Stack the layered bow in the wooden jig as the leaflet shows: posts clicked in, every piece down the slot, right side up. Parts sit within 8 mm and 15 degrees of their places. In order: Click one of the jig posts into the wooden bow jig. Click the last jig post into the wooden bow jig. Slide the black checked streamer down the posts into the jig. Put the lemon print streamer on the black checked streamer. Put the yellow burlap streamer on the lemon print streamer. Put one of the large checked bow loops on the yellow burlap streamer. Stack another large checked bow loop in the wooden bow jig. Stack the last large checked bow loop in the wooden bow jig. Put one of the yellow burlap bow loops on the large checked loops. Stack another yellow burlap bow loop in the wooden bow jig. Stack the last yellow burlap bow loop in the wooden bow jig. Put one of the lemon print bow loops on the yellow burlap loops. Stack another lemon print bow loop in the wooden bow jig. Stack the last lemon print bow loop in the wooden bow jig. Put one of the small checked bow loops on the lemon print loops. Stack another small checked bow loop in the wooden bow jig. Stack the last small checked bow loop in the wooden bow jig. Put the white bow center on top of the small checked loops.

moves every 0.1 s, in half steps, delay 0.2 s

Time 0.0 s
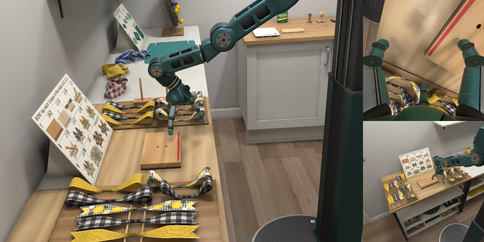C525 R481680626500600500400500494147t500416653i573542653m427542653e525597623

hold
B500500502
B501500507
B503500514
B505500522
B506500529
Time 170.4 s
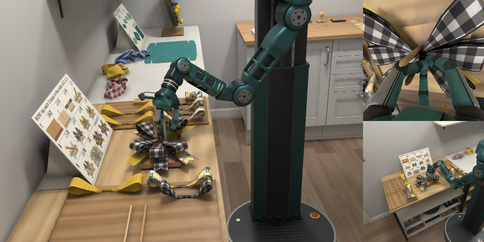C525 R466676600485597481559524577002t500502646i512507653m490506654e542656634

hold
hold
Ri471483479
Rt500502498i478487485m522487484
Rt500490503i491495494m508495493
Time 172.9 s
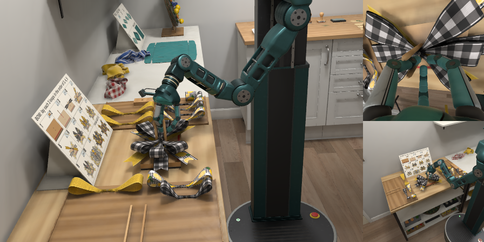C525 R467670601484597481559525577015t500485653i515508652m486508653e541655635

R476454537498514500500
R446480550494522499500t500498500i501501500m499501500
R424500569492528501500t500496500i503502500m496502500
R414510584493534503500t500496500
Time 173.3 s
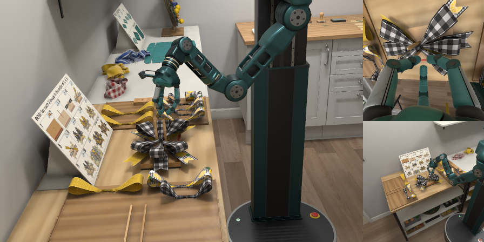C525 R466656607483597481562526574016t500484653i515508652m486508653e534651637

R417516592495536503500
R422516599495536505500
R431518605497536506500
R436518609499534506500
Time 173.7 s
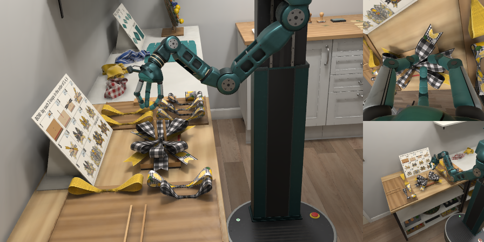C525 R449658623478596480577529556023t500480653i517510652m483510653e529646644

R444520613499534506500
R451520616501534506500
R459522617501532506500
R465524620503532507500
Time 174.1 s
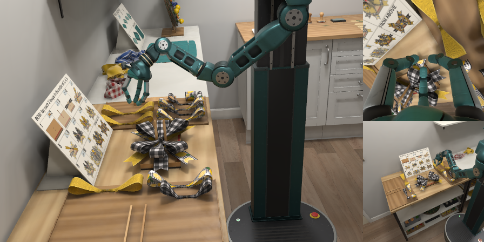C525 R435661646471594484588533534024t500480653i518510652m482510653e526642653

R475540618503530507500
R483554611503528505500
R491548586503522505500
R496528554504514503500
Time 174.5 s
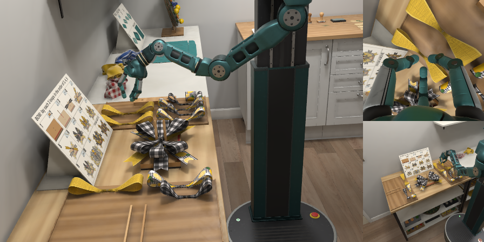C525 R427667671465593492592536514024t500480653i518510652m482510653e525638661

R498512524504506503500
R499502508
hold
hold
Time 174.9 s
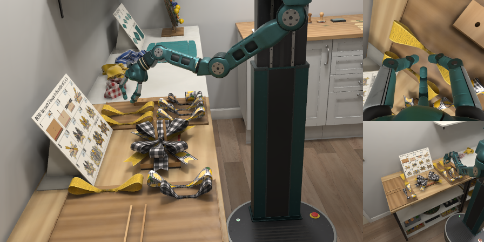C525 R426674685463593498593537504024t500480653i518510652m482510653e525637666

R504510501500502500500
R506518503
R504526501500502500500
R504530501
